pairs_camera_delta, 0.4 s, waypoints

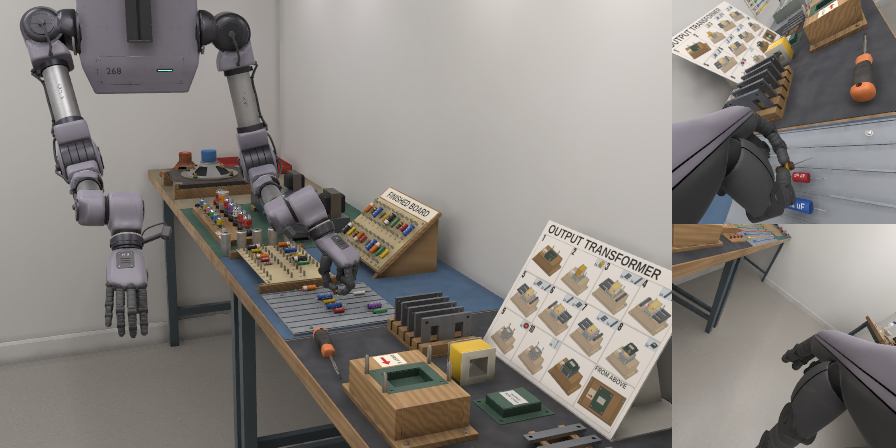R -391 187 1615, -2 96 26, 24 26 -94, 96, tips 15 -12 123, 26 105 124, 5 106 125, -16 106 122, -40 102 103. L 6 162 1891, -2 96 29, -82 -18 54, 0, tips 16 -37 107, 22 -55 109, 5 -43 64, -12 -41 57, -27 -39 52. Base. Camera 1516, 1 -96 -27

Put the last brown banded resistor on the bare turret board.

R: position x=+0 y=+0 z=+0 | L: position x=-24 y=-24 z=+81 rotation rx=+3.1 ry=+5.9 rz=+4.2 thumb thumb_x=+1 thumb_y=-5 thumb_z=-2 index index_x=+0 index_y=+6 index_z=-3 middle middle_x=+0 middle_y=-1 middle_z=-1 ring ring_x=+0 ring_y=-1 ring_z=-1 little little_x=+0 little_y=-1 little_z=-1 | base forward=+0 left=+0 turn_left=+0.0
